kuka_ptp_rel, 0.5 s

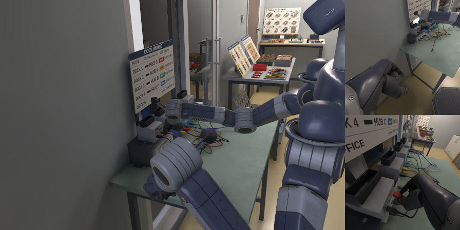R joints 13 61 -50 57 -4 -98 122, 682 -257 139, 48 -5 -88, -6 -100 2, 0, tips 14 37 124, 15 60 127, 7 45 63, -10 43 56, -22 42 51. L joints 79 58 -41 109 95 -107 3, 362 302 274, -15 -34 -93, -91 42 -1, 15, tips 15 -26 124, 15 -68 126, 6 -43 74, -10 -40 66, -21 -39 59. Torso joints 551. Base. Camera 115 798 714, 42 -83 -38, -90 -43 -6

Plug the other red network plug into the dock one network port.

R: PTP_REL {A1 -2.85, A2 2.29, A3 1.09, A4 -6.14, A5 0.29, A6 1.45, A7 1.35}
R: GRIP(0.0)
L: PTP_REL {A1 -0.17, A2 0.05, A3 -0.10, A4 -0.18, A5 -0.14, A6 0.09, A7 -0.03}
L: GRIP(14.5)
